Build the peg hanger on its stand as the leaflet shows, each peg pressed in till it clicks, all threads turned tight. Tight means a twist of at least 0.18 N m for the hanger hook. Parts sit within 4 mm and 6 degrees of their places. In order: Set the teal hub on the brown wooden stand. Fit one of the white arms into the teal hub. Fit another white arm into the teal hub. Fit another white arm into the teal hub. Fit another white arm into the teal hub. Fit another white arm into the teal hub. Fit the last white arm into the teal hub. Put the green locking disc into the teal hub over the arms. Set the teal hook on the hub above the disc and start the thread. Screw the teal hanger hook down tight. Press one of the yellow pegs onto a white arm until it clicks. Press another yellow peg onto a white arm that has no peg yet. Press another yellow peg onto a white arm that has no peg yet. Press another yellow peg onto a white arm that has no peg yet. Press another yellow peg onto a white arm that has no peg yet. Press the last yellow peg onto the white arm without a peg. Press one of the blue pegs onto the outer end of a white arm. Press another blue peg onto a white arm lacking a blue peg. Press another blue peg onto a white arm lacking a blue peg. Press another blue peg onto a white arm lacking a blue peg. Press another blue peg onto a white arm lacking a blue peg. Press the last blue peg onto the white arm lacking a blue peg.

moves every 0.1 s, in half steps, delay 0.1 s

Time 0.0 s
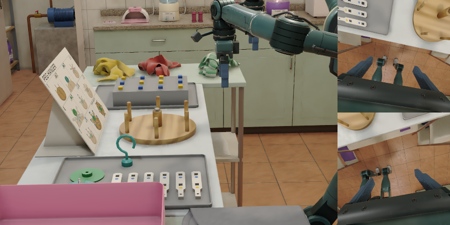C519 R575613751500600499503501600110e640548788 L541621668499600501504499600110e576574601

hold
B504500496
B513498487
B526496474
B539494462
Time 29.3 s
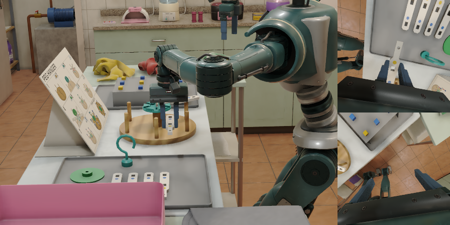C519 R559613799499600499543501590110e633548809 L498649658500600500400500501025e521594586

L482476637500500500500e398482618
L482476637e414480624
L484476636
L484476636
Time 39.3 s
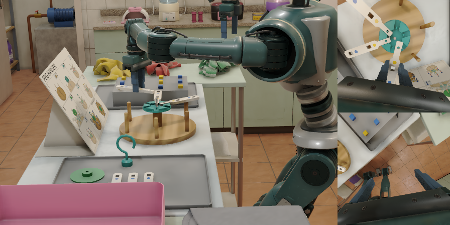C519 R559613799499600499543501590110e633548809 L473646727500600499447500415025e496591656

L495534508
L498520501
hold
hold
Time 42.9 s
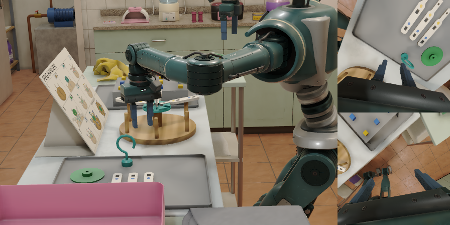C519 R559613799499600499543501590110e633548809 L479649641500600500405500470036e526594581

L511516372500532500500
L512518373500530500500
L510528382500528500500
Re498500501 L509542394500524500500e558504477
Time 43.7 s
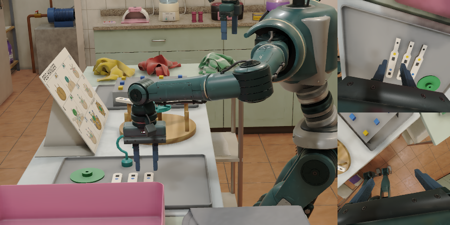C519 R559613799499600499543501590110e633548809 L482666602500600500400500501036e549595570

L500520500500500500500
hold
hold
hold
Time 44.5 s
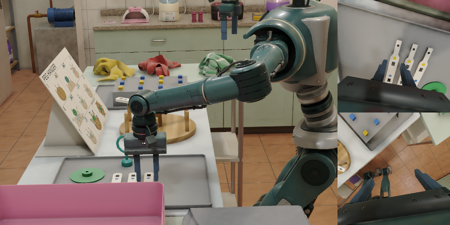C519 R559613799499600499543501590110e633548809 L482672602500600500400500501036e547595570

L500530500
L500522500
L502512499
L500504500500500500464
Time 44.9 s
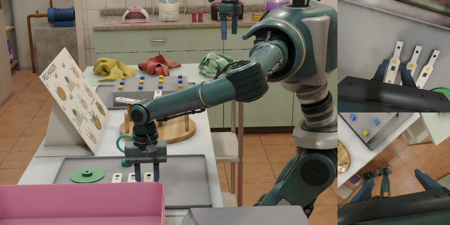C519 R559613799499600499543501590110e633548809 L482678602500600500400500501036e545595571

L500500500
hold
hold
L500498500
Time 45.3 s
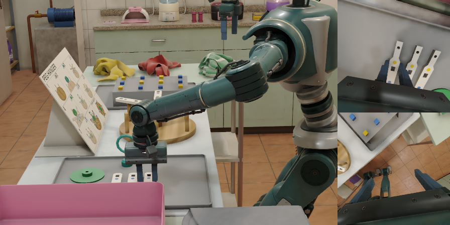C519 R559613799499600499543501590110e633548809 L482678602500600500400500501025e545595571

L500484500
L498466501
L500440507500498500500
L499416514500494500500
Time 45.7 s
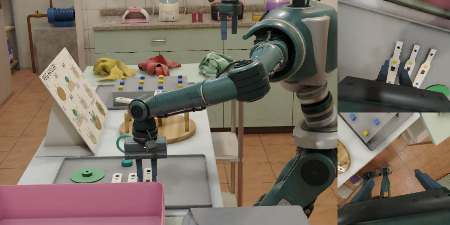C519 R559613799499600499543501590110e633548809 L482670603500600500400500501025e547594570

L497406530500482500500
L493410551499472498500
L490428581499456498500
L487448606500440500500
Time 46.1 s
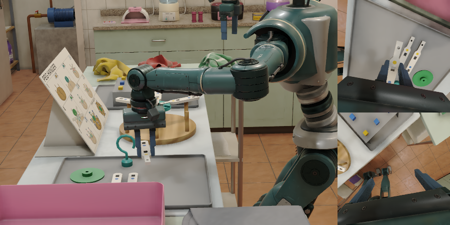C519 R559613799499600499543501590110e633548809 L481652613500600500402500480025e544594572

L486472623500430500500
L485490633500426500500
Re500500500 L486502635498424501500e404496562
L486504635498422501500e408492572
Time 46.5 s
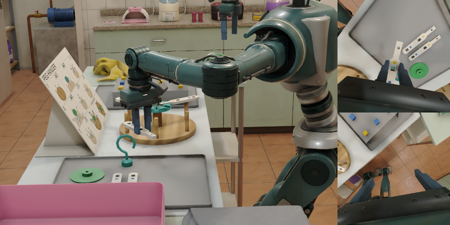C519 R559613799499600499543501590110e633548809 L478648641500600499426500433025e525594582

L485502633501422502500e412492583
L486506635501422502500e418496592
L486504635501424502500
L486504635501424502500
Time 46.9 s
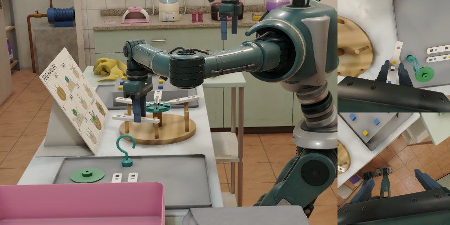C519 R559613799499600499543501590110e633548809 L475649670500600500474500403025e507593602

L485504633501422502500
L483504631499424503500
L486504620499432503500
L489504602501442502500
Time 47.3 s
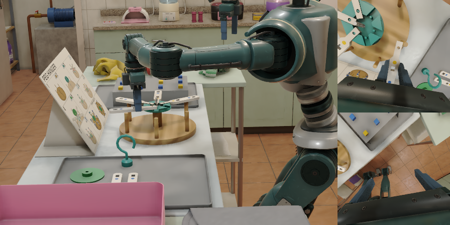C519 R559613799499600499543501590110e633548809 L473650698500600499528499404025e497594627

L493502570501458502500e489496567
L494500541501474502500e494496541
L495500519e499498517
L499500505502496499500e499500505
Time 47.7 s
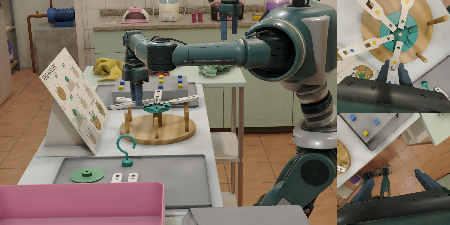C519 R559613799499600499543501590110e633548809 L471650709500600500548500412025e495593638

Le500500500
L499500498500500500500
L499502498
L499508498
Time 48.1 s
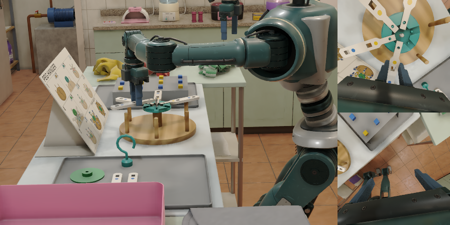C519 R559613799499600499543501590110e633548809 L471650709500600500548500412025e495593637

L501518497503500501500
L501522497
L499518498
L498514501
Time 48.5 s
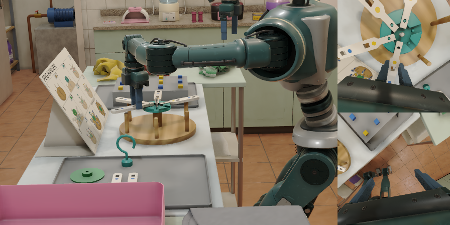C519 R559613799499600499543501590110e633548809 L471654709500600501548501412025e495595636

L500514500
hold
hold
L500504500500500500511
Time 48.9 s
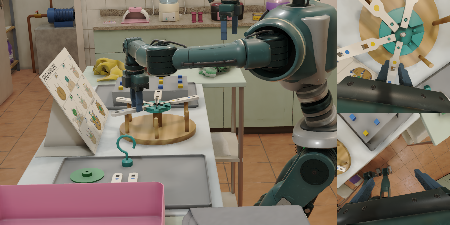C519 R559613799499600499543501590110e633548809 L471656709500600501548501412025e495596636

hold
hold
hold
L500496500
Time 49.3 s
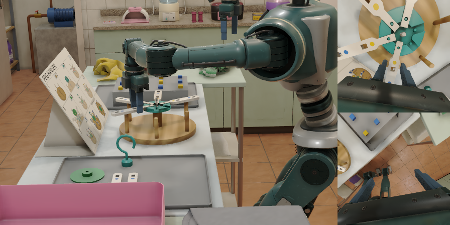C519 R559613799499600499543501590110e633548809 L471656709500600501548501412036e495596636

L500482500
L499464498
L499442487500496500500
L500428469499492498500
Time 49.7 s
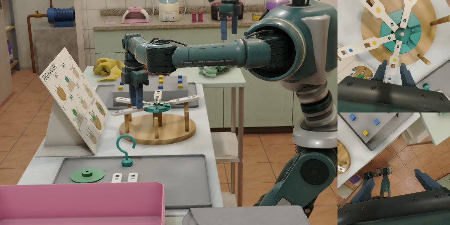C519 R559613799499600499543501590110e633548809 L471649708500600501549501413036e495593635

L501440439499484498500
L501466408500474500500
L500496381500466500500
L499514367499462498500
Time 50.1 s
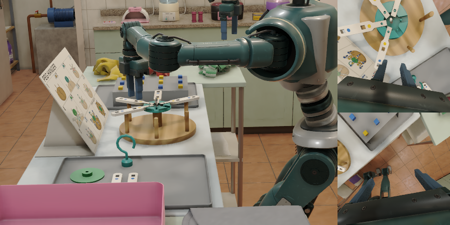C519 R559613799499600499543501590110e633548809 L471641689499600501564502423036e499590618

L499522363499462498500
L501522362499460498500
L502520361499460498500
L502520363497462499500
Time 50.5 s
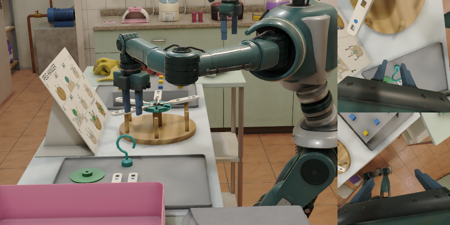C519 R559613799499600499543501590110e633548809 L471645660500600501584501445036e512593595

L499520363497462499500
L499520363499460498500
L501520362500460500500
L502522363498462501500
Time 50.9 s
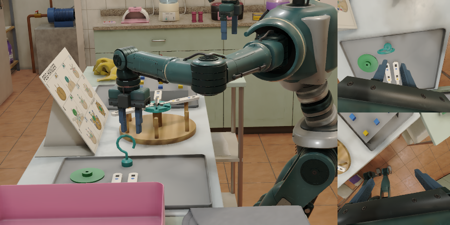C519 R559613799499600499543501590110e633548809 L471650630500600501596500472036e528594580

L501530371497464499500
L500542383497468499500e547506474
L499560414500476500500e530508484
L500570449500484500500e513506494
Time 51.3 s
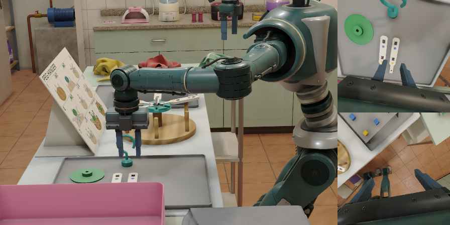C519 R559613799499600499543501590110e633549809 L471659605500600501600500495036e539595574

L499560475
L499542491498498501500
L500522500
hold
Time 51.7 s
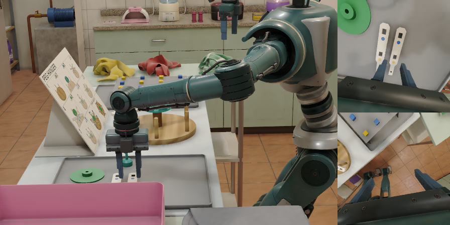C519 R559613799499600499543501590110e633549809 L471669602500600500600500499036e538595574

hold
hold
L500508500
L503520501
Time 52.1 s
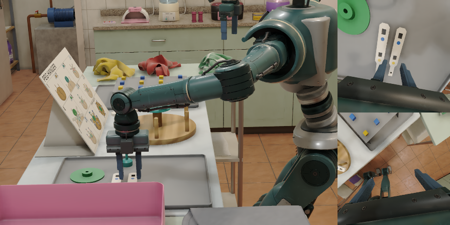C519 R559613799499600499543501590110e633549809 L471669602500600500600500498036e538595574

L503530501
L501534502
L500530500
L502522499
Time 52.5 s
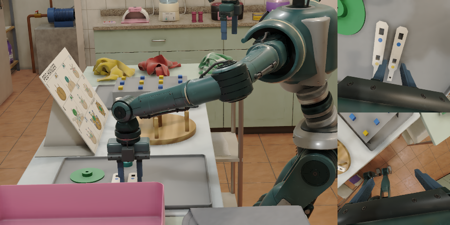C519 R559613799499600499543501590110e633549809 L471676602500600500600500498036e537596575

L500512500
L500504500500500500464
hold
hold
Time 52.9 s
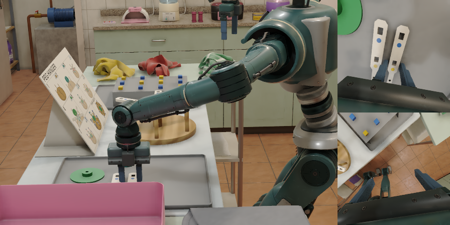C519 R559613799499600499543501590110e633549809 L471678602500600500600500498026e536596575

hold
L500498500
L500486500
L501468502
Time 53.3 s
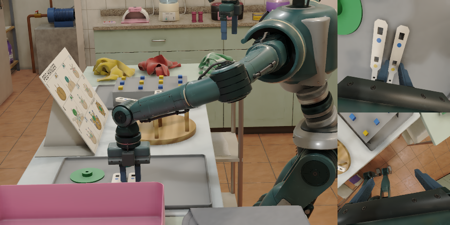C519 R559613799499600499543501590110e633549809 L471677602500600500600500498025e537596575

L501442506500506500500
L502420515500514500500
L505412535500532500500
L509418558501552497500
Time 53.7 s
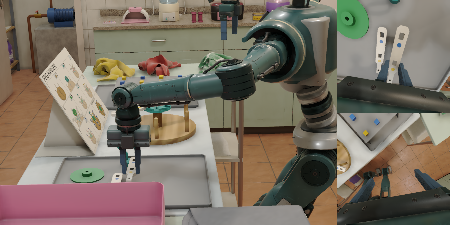C519 R559613799499600499543501590110e633549809 L472661606499600500599501486025e539595574

L513440579501572497500
L514462589502584499500
L516478596500590500500
L517484597500590500500
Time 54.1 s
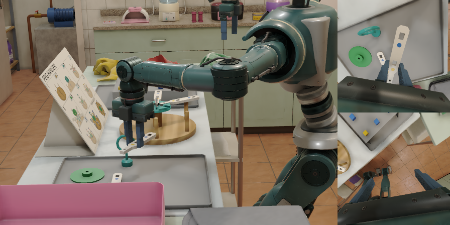C519 R559613799499600499543501590110e633549809 L475651625500600500574500433025e533595577

L515486598502590499500
L516486596502590499500e447500536
L516486596502590499500e445498540
L516486596502590499500e443498548
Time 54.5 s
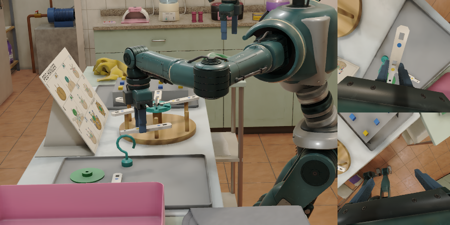C519 R559613799499600499543501590110e633548809 L478648646500600500516500401025e523595584

L517486597502592499500e443498553
L517486597502590499500
L515486598500590500500
L514486597500592500500
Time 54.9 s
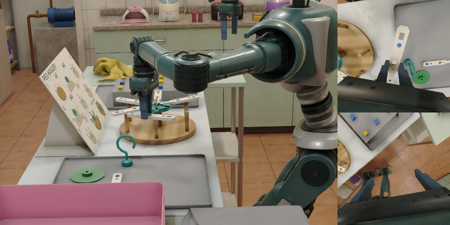C519 R559613799499600499543501590110e633549809 L482645667500600499450500414025e510595597

L516486596502592499500
L516486596502590499500
L515488594502588499500e460492580
L514494589502584499500e466494579
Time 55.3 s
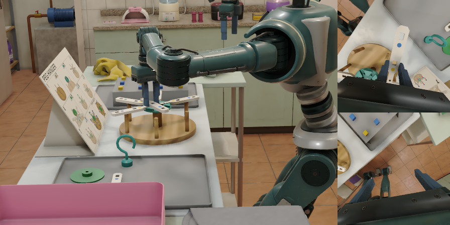C519 R559613799499600499543501590110e633548809 L486642687500600500407500464025e501595614

L513514572502566499500e477502563
L508536549500546500500
L504542526501526502500
L502534511
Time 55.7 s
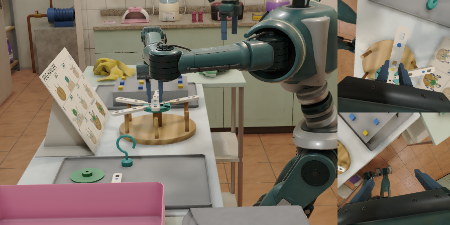C519 R559613799499600499543501590110e633549809 L488648699500600500400500501025e497597624

L501520502
hold
hold
hold
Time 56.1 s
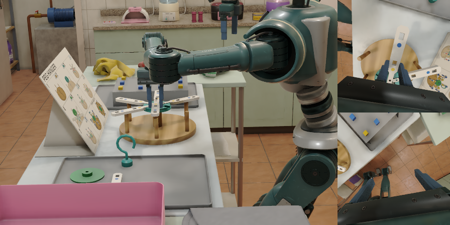C519 R559613799499600499543501590110e633549809 L488650699500600500400500501025e497598624

L501508497
L501518497500502500500
L502520499
L500518500
